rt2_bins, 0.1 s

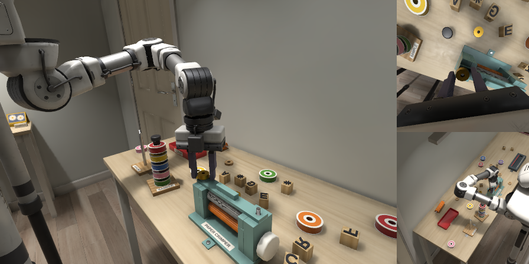R 521 -259 119, 0 -1 -100, 60 -80 0, 37. Base. Camera 252 -650 389, 53 79 -32, 81 -58 -8

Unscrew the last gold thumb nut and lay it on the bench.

0 128 127 128 128 128 87 169 128 128 128
